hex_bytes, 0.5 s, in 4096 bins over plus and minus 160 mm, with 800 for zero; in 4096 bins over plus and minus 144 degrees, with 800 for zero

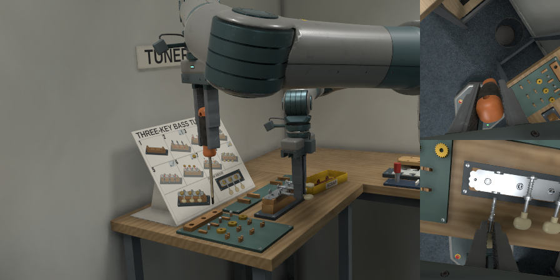R 232 407 1251, 0 100 0, 58 -1 81, 10. L -13 176 913, 1 100 0, -44 0 90, 33. Base. Camera 475, -1 19 98, 100 6 0

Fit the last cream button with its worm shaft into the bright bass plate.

95E808800800800800FFF800800800800800800D23800800800
